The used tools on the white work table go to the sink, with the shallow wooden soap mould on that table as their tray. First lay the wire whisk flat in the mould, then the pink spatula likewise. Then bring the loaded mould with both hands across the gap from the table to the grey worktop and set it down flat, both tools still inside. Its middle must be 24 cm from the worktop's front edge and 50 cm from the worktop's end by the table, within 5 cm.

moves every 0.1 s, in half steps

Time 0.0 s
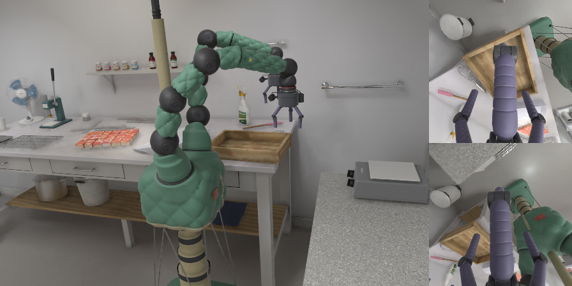C519 R573614623500600500467500406102e492536592 L575612721500600500467500406102e491526716

R497496499 L497496499500500500462
L495502508
L491510522
L484522549500496500500
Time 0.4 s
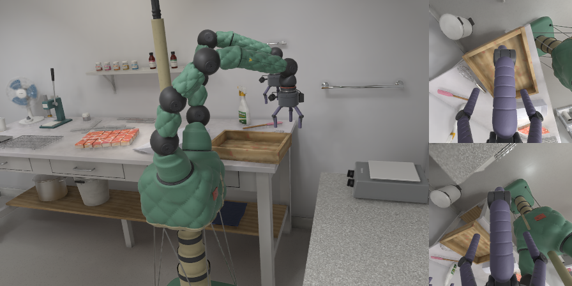C519 R573614623500600500467500406102e492536592 L575613723500600500467500406095e491526716

R496498500 L478534574500490500500
L472546598500482500500
L468556614502472499500
L466562621502462499500
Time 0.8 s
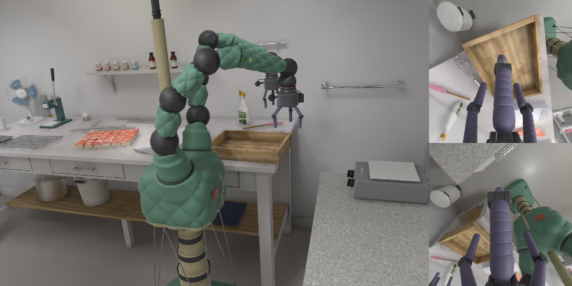C519 R573614623500600500467500406102e492536592 L571621739500600499477499403064e492527717

L467564623502456499500
L467566623502452499500
L466566621502448499500
L466568621502446499500
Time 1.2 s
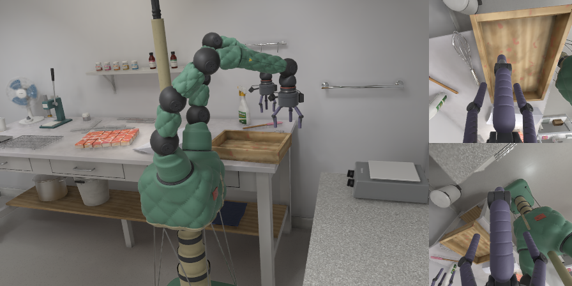C519 R573614623500600500467500406102e492536592 L567632758500600499503499400064e497530722

L467570619502446499500
L469572616502448499500
L468576614502448499500
L468578614502448499500
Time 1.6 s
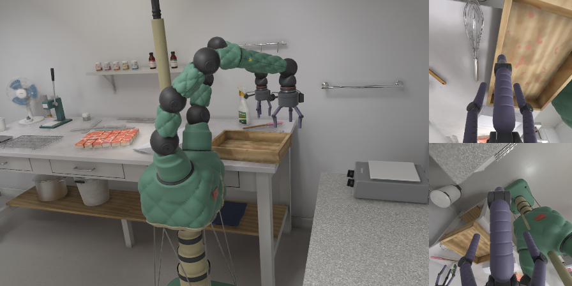C519 R573614623500600500467500406102e492536592 L563642774500600499528499404064e502536730

L469582612502446499500
L470588609503450501500
L473596604503454501500
L475602593502462499500
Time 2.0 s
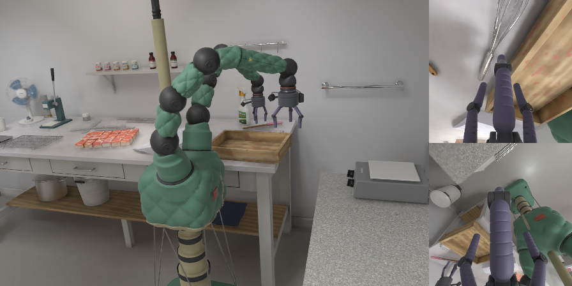C519 R573614623500600500467500406102e492536592 L558658794500600499555500417064e507546740

L479602576502472499500
L484590555502482499500
L488572532502490499500
L495548515
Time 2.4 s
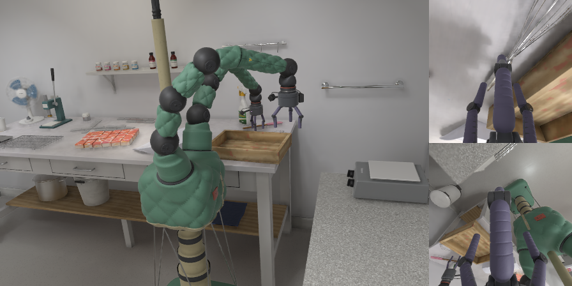C519 R573614623500600500467500406102e492536592 L556672803500600499563500423064e511557749

hold
hold
hold
hold
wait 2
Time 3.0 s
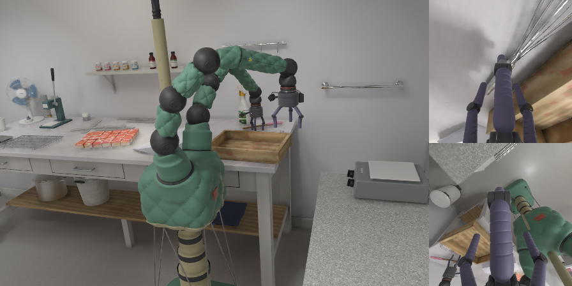C519 R573614623500600500467500406102e492536592 L556675803500600500564500423064e512559750

L497494499
L495492498
hold
hold
hold
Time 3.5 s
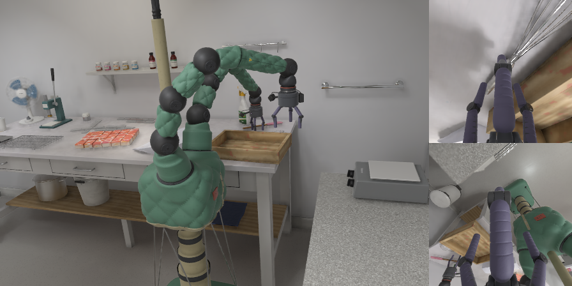C519 R573614623500600500467500406102e492536592 L555675803500600500564500423064e512559750

hold
L488504502
L479516508
L478536508500502500500
L485552506
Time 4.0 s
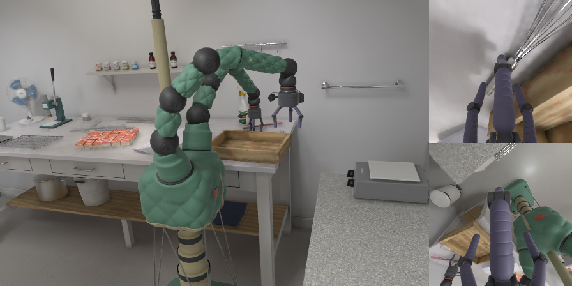C519 R573614623500600500467500406102e492536592 L553678804500600500564500423064e511560751

L492554501
L495548498
L496528500
R497496497
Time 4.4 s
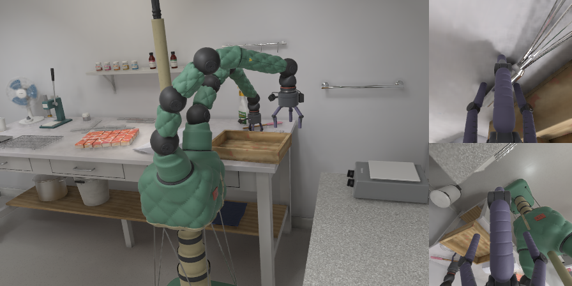C519 R573614623500600500467500406102e492536592 L553685804500600500563500423064e513565753

hold
L497500499500500500490
L497500499500500500460
L497500499500500500490
L497500499500500500490
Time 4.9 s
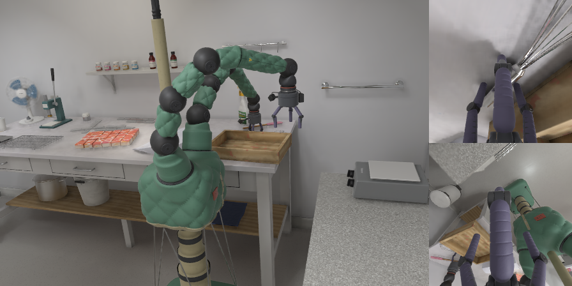C519 R573614623500600500467500406102e492536592 L552686805500600500563500423063e513565754

L497500499500500500490
L497502499500500500490
L497502497500500500460
L497502497500500500490
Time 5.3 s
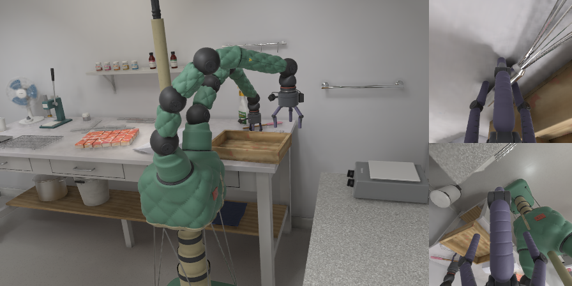C519 R573614623500600500467500406102e492536592 L552685805500600500563500423051e513565754

L497502497500500500490
L497504497500500500460
L497506499500500500467
hold
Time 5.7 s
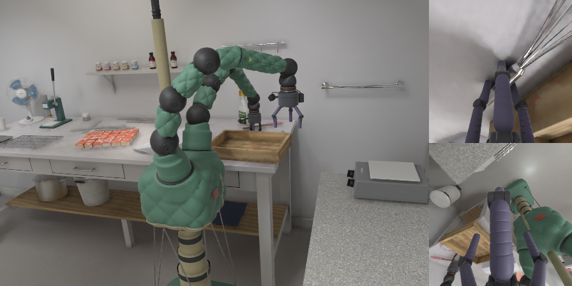C519 R573614623500600500467500406102e492536592 L553685805500600500563500423042e513565754

hold
hold
hold
hold
L497488497
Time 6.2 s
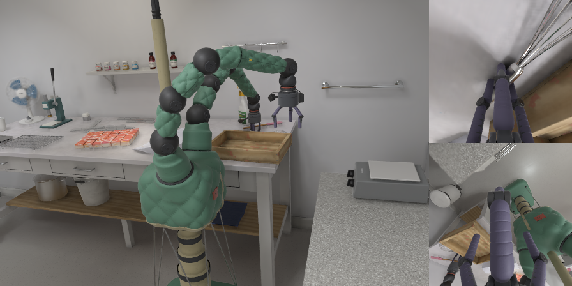C519 R573614623500600500467500406102e492536592 L553685805500600500563500423030e513565754

L497470497
L495438493
L495408493
L491394486
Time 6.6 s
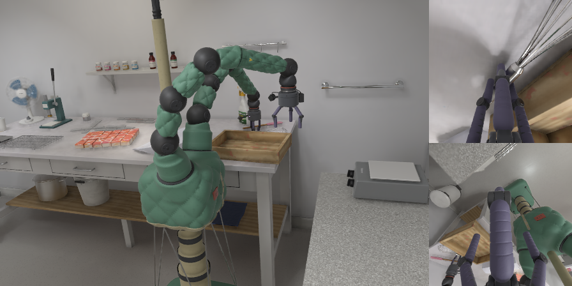C519 R573614623500600500467500406102e492536592 L552681805500600500563500423030e511560751

L487396481
L489414481
L489434481
hold
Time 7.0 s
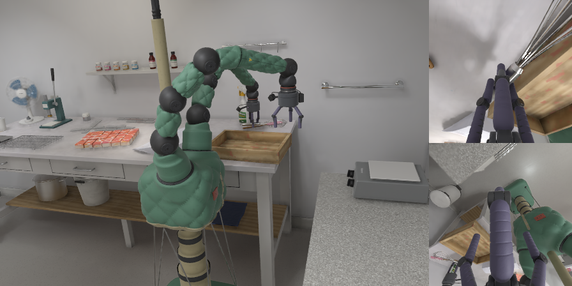C519 R573614623500600500467500406102e492536592 L551665802500600500563500423030e507551746

L493478492
hold
L497492499
hold
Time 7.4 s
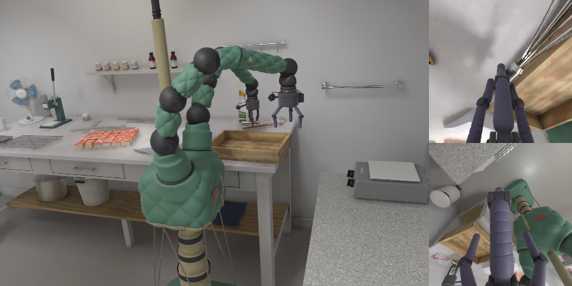C519 R573614623500600500467500406102e492536592 L550662801500600500563500423030e506550745

hold
L490494485
L479494467
L464492439499502498500
L452492416
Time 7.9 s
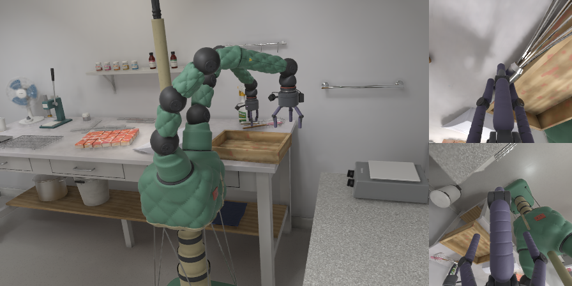C519 R573614623500600500467500406102e492536592 L548662797500600500563500423030e505547742

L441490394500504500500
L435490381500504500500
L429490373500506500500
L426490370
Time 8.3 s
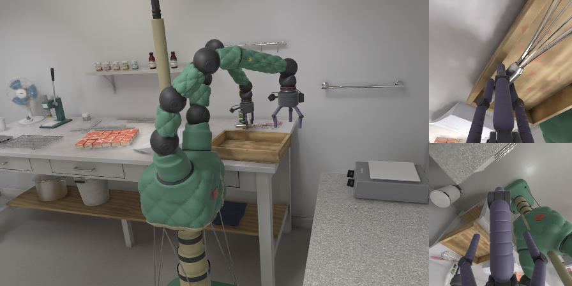C519 R573614623500600500467500406102e492536592 L539661780500600501562500421030e498538733

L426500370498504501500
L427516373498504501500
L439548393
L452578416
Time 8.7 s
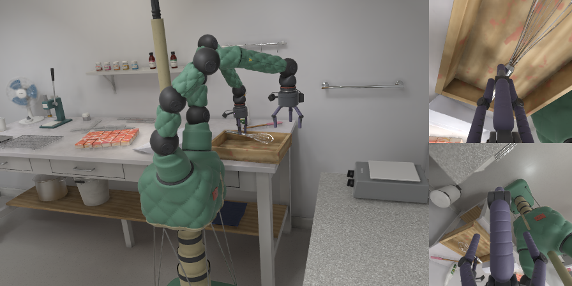C519 R573614623500600500467500406102e492536592 L528663760500600501560500420009e491532723

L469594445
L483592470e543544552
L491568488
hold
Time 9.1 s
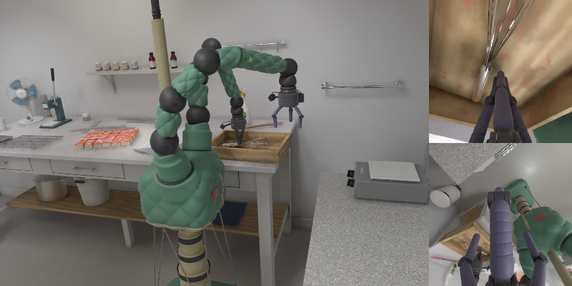C519 R573614623500600500467500406102e492536592 L525678754500600500560500420001e496538729

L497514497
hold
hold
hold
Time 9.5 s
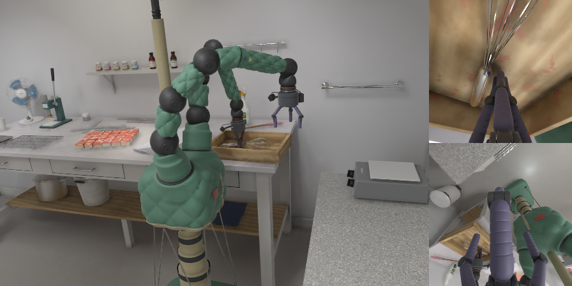C519 R573614623500600500467500406102e492536592 L524680753500600500560500420001e497539731

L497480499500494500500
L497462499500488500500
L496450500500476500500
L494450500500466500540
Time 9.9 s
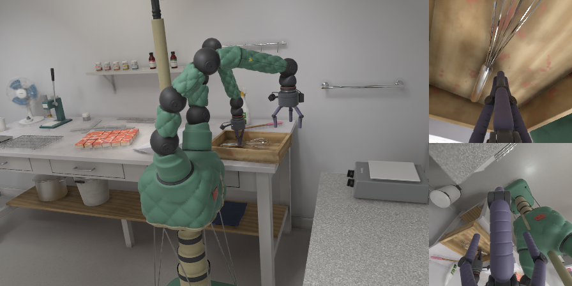C519 R573614623500600500467500406102e492536592 L524676753500600500564500423001e495536728

L493458505500458500540
L490466508500452500540
L488476509500450500540
L485482510500448500540
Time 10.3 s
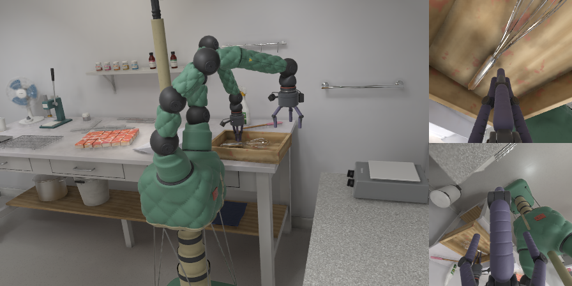C519 R573614623500600500467500406102e492536592 L523671754500600500581500441020e492533725

L483488511500448500540
L481490513500448500525
L481492513500448500500
L482494515500448500500
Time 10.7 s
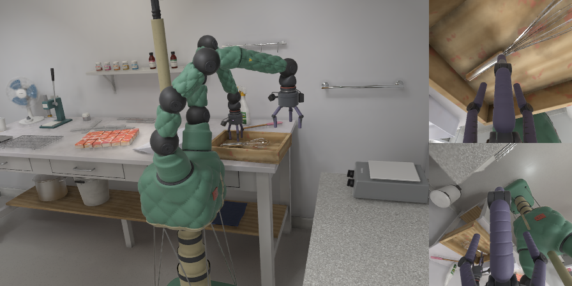C519 R573614623500600500467500406102e492536592 L521669756500600500594500466064e490533724

L482496515500448500500
L482496515500448500500
L481498513500448500500
L483496511500448500500
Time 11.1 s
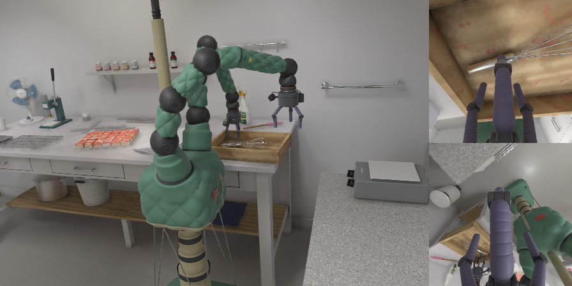C519 R573614623500600500467500406102e492536592 L519669759500600500600500494064e490533724

L485498510500448500500
L486496509502450499500
L488496507500456500500
L489496506500464500500
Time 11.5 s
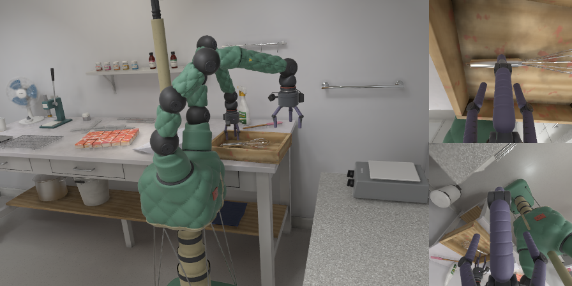C519 R573614623500600500467500406102e492536592 L517669760500600500598500519064e490533724

L493496503500476500500
L496498501500486500500
hold
hold
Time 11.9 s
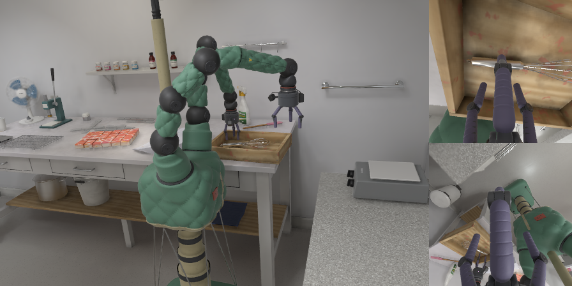C519 R573614623500600500467500406102e492536592 L516669761500600500595500532064e490533725

hold
hold
L497512499500502500500
L498530501500504500500
L499550503
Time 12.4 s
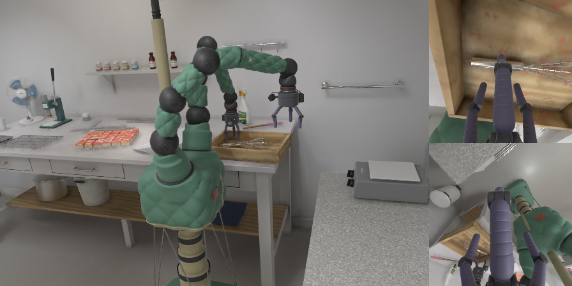C519 R573614623500600500467500406102e492536592 L516671761500600500595500532064e490534726

L499562503500504500500
L498560501
L497548499
L497528499
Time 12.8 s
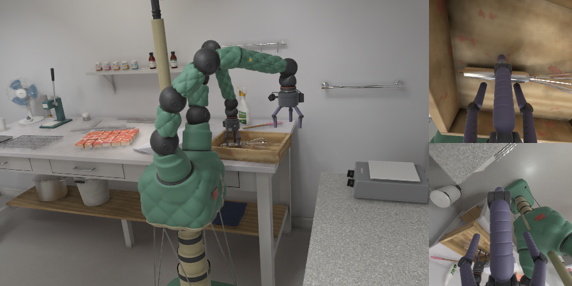C519 R573614623500600500467500406102e492536592 L516681762499600500595501530064e494540733

hold
hold
L497498499502500499460
L497498499502500499460
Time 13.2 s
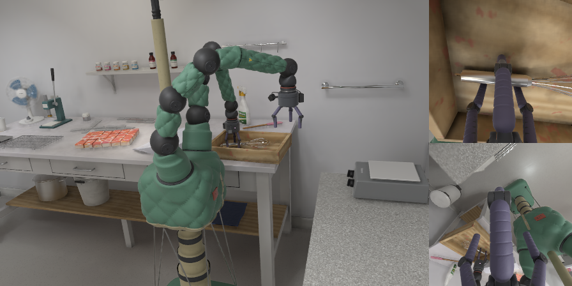C519 R573614623500600500467500406102e492536592 L516683762499600500595501530064e495541734

L497496499500500500460
hold
L497496499499500498460
L497498499499500498460
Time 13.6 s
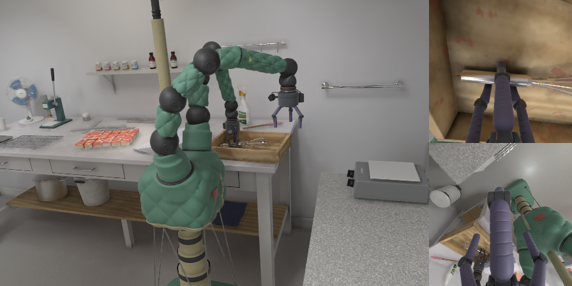C519 R573614623500600500467500406102e492536592 L516683762500600500595500530031e495541734

L497498499500500500468
hold
hold
hold
hold
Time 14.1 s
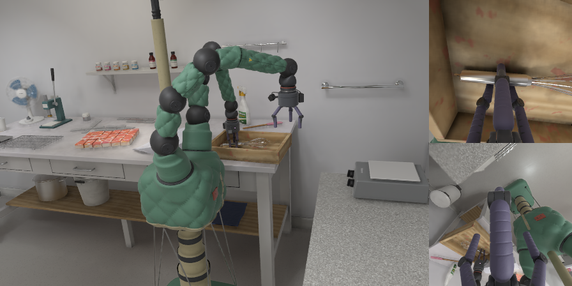C519 R573614623500600500467500406102e492536592 L516683762500600500595500530030e495541734

L497482499
L497466499
L498454501
L497452499
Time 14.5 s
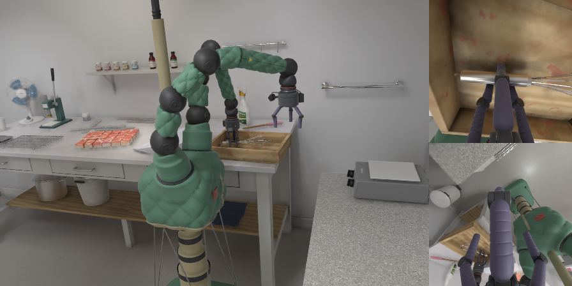C519 R573614623500600500467500406102e492536592 L516679762499600500595501530030e494539732

L497464499
hold
hold
hold
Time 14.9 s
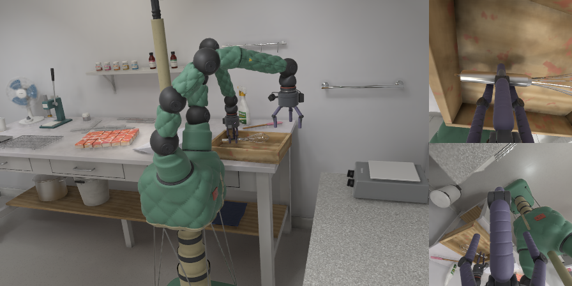C519 R573614623500600500467500406102e492536592 L516675762499600500595501530030e492537729

hold
hold
L500496494501504497500
L504496488501510497500
L508498482499518498500
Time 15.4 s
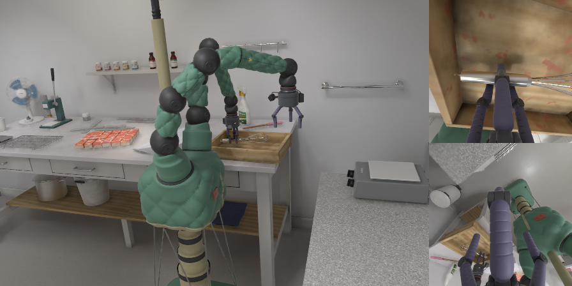C519 R573614623500600500467500406102e492536592 L517675761500600500596500527030e492537729

L511498477500524500500
L518502468500526500500
L523508459500524500500
L526518456
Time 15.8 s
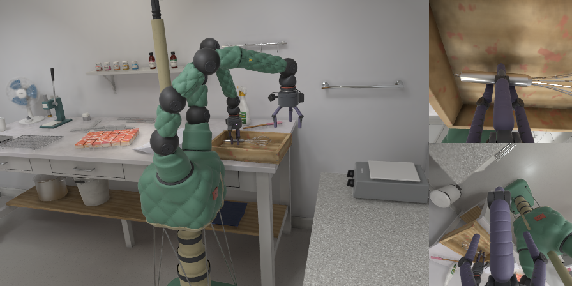C519 R573614623500600500467500406102e492536592 L520676756500600500599500514030e493537728

L524526457499510498500
L516530468499504498500
L509528479499502498516
L502520489500500500500
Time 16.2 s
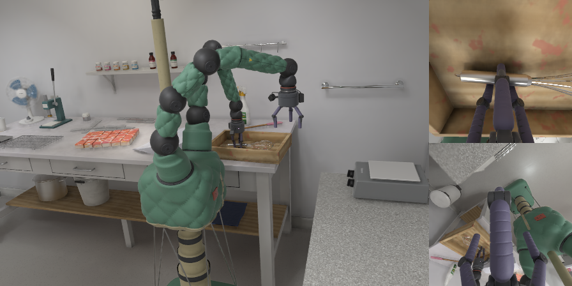C519 R573614623500600500467500406102e492536592 L523681751500600500599500511030e496539729

hold
hold
hold
hold
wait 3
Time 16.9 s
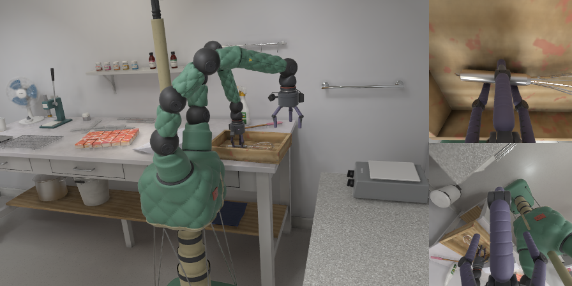C519 R573614623500600500467500406102e492536592 L523682751500600500599500512046e497541730

hold
L498496501
hold
L496498501
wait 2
L497496499
hold
L497494499
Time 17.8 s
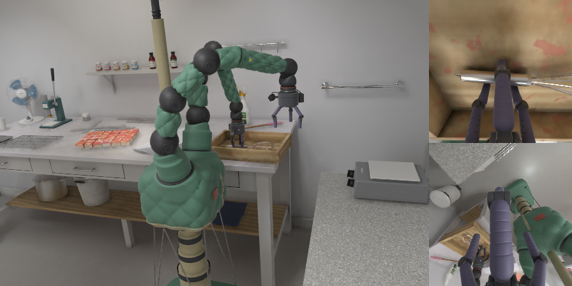C519 R573614623500600500467500406102e492536592 L523682751500600500599500512046e497541730

L497480499
L497462499
L498434501
L500412504
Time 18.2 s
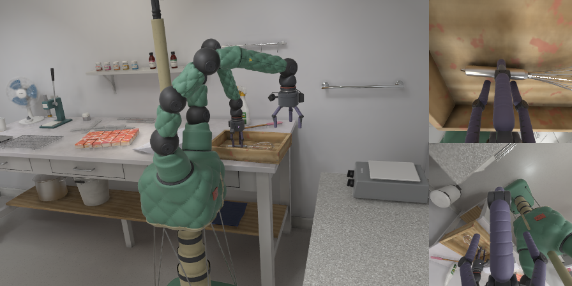C519 R573614623500600500467500406102e492536592 L523678751500600500599500512046e494538727

L505392519
L510386539500496500500
L520406571501492497500
L529436600501488497500
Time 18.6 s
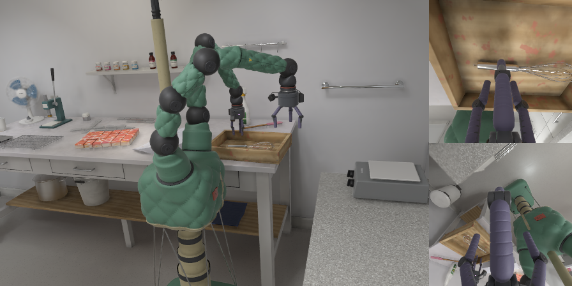C519 R572614623500600500467500406102e492536592 L525660759500600501599499514046e488530720

L536468621503482497500
L541486632503476497500
L540494637506472493500
L540498637506470493500
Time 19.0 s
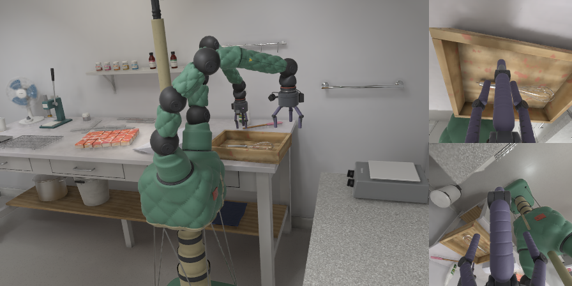C519 R573614623500600500467500406102e492536592 L532658779502600502596497526046e492534727

L538498637508470493500
L540500637508470493500
L540500637507470495500
L541500638506468493500
